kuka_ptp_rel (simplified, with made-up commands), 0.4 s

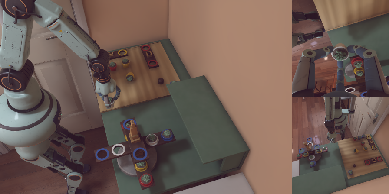R joints 9 12 129 3 33 24, 352 -57 142, 1 1 -100, 82 -58 0, 40, tips 0 -28 146, 25 14 146, -24 14 146. Torso joints 292. Base. Camera 473 -900 1130, 4 65 -76, 99 -11 -4

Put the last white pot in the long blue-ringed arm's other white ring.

PTP_REL {A1 12.68, A2 0.63, A3 -5.57, A4 2.52, A5 5.14, A6 -30.38}
GRIP(26.0)
